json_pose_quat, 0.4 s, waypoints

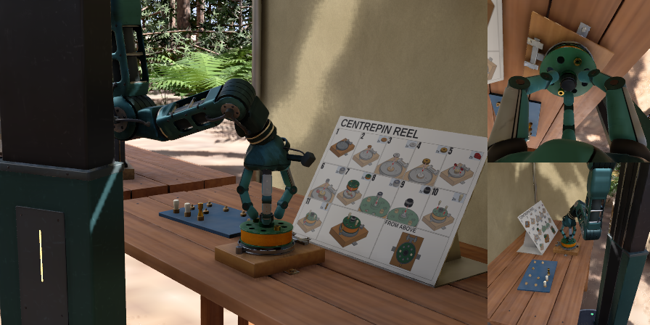R 103 -338 101, 0 0 -100, -82 58 0, 38, tips 0 -28 152, 23 13 153, -23 14 153. Base. Camera -1225 -934 477, 88 43 -18, 44 -90 1
{"arm": {"position": [0.103, -0.338, 0.101], "rotation": [0.000, -0.461, 0.888, 0.001], "gripper": 0.038, "thumb": [0.000, -0.028, 0.152], "index": [0.023, 0.013, 0.153], "middle": [-0.023, 0.014, 0.153]}, "base": [0.000, 0.000, 0.000]}

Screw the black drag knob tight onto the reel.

{"arm": {"position": [0.105, -0.339, 0.102], "rotation": [-0.001, -0.632, 0.775, 0.000], "gripper": 0.037, "index": [0.023, 0.013, 0.152], "middle": [-0.023, 0.014, 0.152]}}
